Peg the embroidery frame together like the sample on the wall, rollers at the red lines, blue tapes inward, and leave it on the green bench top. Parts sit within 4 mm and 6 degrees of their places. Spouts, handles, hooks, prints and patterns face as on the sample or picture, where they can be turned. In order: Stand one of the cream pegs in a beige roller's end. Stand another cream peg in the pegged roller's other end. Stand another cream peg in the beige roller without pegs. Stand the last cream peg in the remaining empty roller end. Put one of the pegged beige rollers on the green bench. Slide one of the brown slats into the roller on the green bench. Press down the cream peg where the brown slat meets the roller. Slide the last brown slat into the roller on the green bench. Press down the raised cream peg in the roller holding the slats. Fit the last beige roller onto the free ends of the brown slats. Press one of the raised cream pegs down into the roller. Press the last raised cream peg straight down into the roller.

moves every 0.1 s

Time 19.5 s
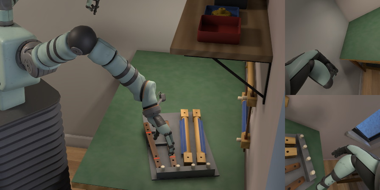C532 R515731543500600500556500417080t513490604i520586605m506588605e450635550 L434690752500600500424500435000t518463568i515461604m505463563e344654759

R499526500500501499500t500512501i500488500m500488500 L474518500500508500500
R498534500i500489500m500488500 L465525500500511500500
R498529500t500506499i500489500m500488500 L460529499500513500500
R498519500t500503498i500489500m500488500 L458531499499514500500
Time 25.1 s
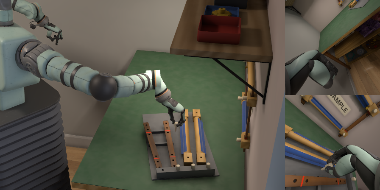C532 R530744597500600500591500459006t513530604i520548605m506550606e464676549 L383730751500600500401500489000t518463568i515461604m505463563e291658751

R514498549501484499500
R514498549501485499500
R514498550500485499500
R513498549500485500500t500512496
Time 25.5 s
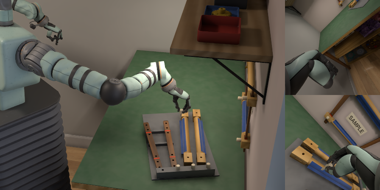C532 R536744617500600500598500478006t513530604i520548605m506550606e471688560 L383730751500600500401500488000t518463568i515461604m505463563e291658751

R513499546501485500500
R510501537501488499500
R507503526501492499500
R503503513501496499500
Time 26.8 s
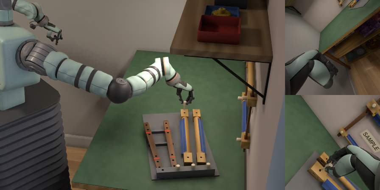C532 R541746635501600500600499498006t513530604i520548605m506550606e475695573 L383730751500600500401500489000t518463568i515461604m505463563e291658751

R499503499499500498500
R500505499499500498500
R500506499
R499505499500500499500
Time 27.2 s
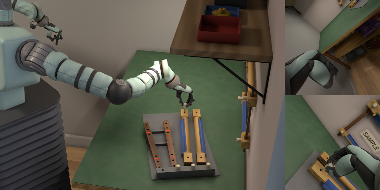C532 R541748635503600499600497498006t513530604i520548605m506550606e474696574 L383730751500600500401500489000t518463568i515461604m505463563e291658751

R499504499
R499504499
R499504499
hold
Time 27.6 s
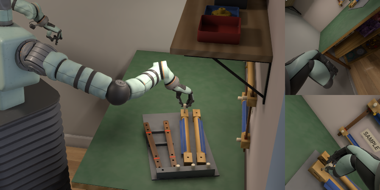C532 R541750635505600499600495498006t513530604i520547605m506550605e474697574 L382730751500600500401500489000t518463568i515461604m505463563e291658751

hold
hold
Rt500510497i499497499m499493497
Rt500503499i500499500m500498499
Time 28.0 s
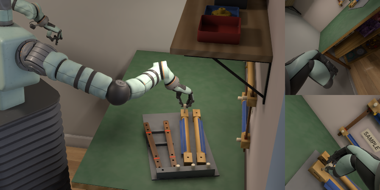C532 R541750635504600499600496498006t513530604i520547605m506550605e474697574 L382730751500600500401500489000t518463568i515461604m505463563e291658751

Rt500499500i500501500m500501500
Rt500499500i500501500
Rt500498500i500502500m500502500
Rt500498500i500503500m500502500
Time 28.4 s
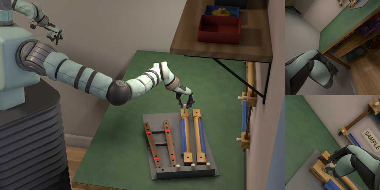C532 R541751635504600499600496498010t513527604i520549605m505551605e474697574 L383730751500600500401500489000t518463568i515461604m505463563e291658751

R499498499t500494500i500507500m500507500
Rt500493500i500507500
Rt500495500i500506500
hold
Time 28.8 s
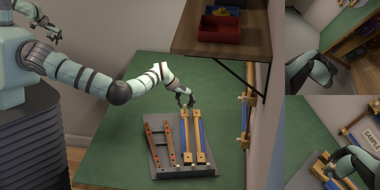C532 R541751635504600499600496498023t513521604i520556605m506558606e474697574 L383730751500600500401500489000t518463568i515461604m505463563e291658751

hold
Rt499500500
R499497500
R499496499
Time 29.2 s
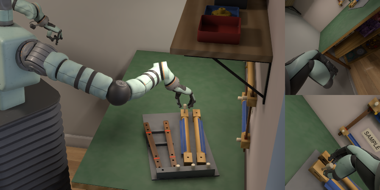C532 R541750635504600499600496498024t513521604i521558605m506558606e474697574 L383730751500600500401500489000t518463568i515461604m505463563e291658751

R499495499t500499500i499501500
R499490499
R499484497500501500500e502490498
R497482489500504500500
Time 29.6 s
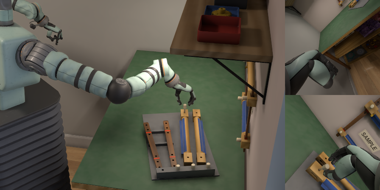C532 R541746633504600499600496497026t513520604i520558605m506558606e474694573 L383730751500600500401500489000t518463568i515461604m505463563e291658751

R496482477500507500500
R494488464500510501500
R492496454501513501500
R491499449501515500500
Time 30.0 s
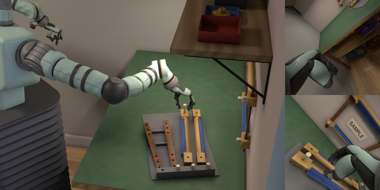C532 R539742619504600499598496483026t513520604i520559605m506558606e472688562 L383730751500600500401500489000t518463568i515461604m505463563e291658751

R491500447500515501500
R492500448500515501500
R492500448500515501500
R491500448500516501500
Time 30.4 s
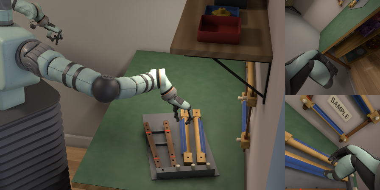C532 R535743593502600499591498458026t513520604i520559605m506558606e466679551 L383730751500600500401500489000t518463568i515461604m505463563e291658751

R491500448500516501500
R491500448500515500500
R491500448500515500500
R491499448500515501500
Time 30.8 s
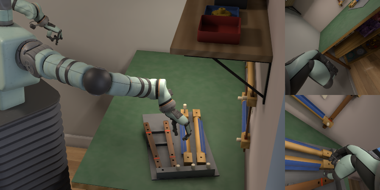C532 R533744573502600499580498440026t513520604i520559605m506558606e460668544 L383730750500600500401500489000t518463568i515461604m505463563e291658751

R492500448500515501500
R492501449500515501500
R492503453500514500500
R493508464500511500500
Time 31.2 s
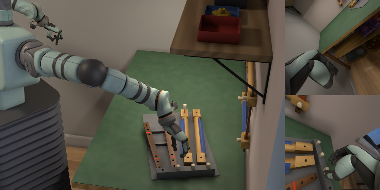C532 R529745548501600500563499422026t513520604i520559605m506558606e457659543 L383730750500600500401500489000t518463568i515461604m505463563e291658751

R495512476500507500500
R497511488500504500500
R498507497
R499503500
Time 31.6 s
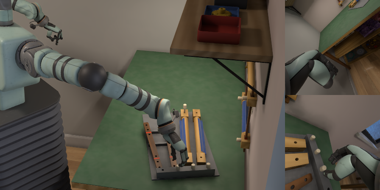C532 R529750544501600500558500419026t513520604i520559605m506558606e457662542 L383730750500600500401500489000t518463568i515461604m505463563e291658751

hold
hold
R499501501
R499506501
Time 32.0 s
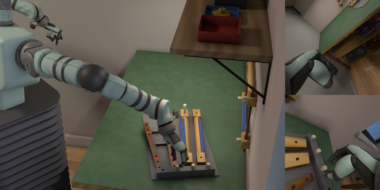C532 R529751544501600500559500419026t513520604i520559605m506558606e457663542 L383730750500600500401500489000t518463568i515461604m505463563e291658751

R499510501
R499512500t500502500i500498500m500497499
R499509500t500508500i500493500m500494499
R499505500t500510500i500490500m500495500
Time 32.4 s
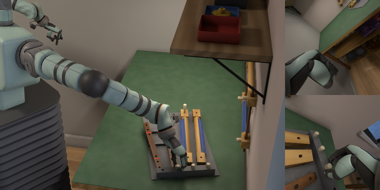C532 R529756544500600500559500419018t513524604i520555605m506555605e458668541 L383730750500600500401500489000t518463568i515461604m505463563e291658751

Rt500505500i500495500m500496500
Rt500504500i500496500m500496500
Ri500499500m500497500
Rt501505498i500497499m500498499
